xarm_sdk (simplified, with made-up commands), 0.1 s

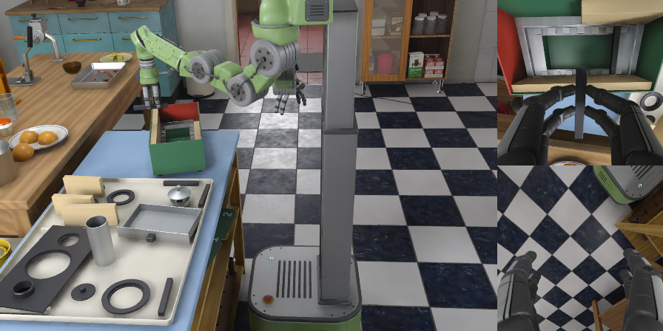R 65 -597 776, 0 0 -100, 69 72 0, 126, tips 18 -74 147, 18 74 147, -18 74 147, -18 -74 147. L 569 -118 996, 0 1 -100, -18 98 1, 10, tips 18 14 144, 18 -13 144, -18 -13 144, -18 13 144. Base. Camera -5 1694 1756, 11 -87 -49, -99 -9 -5
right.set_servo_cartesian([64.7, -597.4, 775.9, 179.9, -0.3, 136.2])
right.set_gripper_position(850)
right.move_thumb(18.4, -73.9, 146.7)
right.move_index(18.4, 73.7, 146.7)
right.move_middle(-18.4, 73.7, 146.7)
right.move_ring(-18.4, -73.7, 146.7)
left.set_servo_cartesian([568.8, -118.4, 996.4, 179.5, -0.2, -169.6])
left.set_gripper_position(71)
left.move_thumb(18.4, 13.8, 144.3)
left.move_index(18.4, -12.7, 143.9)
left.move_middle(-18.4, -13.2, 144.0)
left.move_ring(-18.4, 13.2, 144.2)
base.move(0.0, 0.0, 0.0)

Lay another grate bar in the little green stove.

right.set_servo_cartesian([64.7, -597.3, 775.9, 179.9, -0.2, 136.2])
right.move_index(18.4, 73.6, 146.7)
right.move_middle(-18.4, 73.6, 146.7)
right.move_ring(-18.4, -73.6, 146.7)
left.set_servo_cartesian([538.2, -179.4, 1000.2, 180.0, -0.1, -168.1])
left.set_gripper_position(0)
left.move_thumb(18.4, 3.6, 139.9)
left.move_index(18.4, 2.2, 137.2)
left.move_middle(-18.4, 2.8, 137.0)
left.move_ring(-18.4, -4.0, 135.8)
base.move(-0.1, 0.2, 0.0)
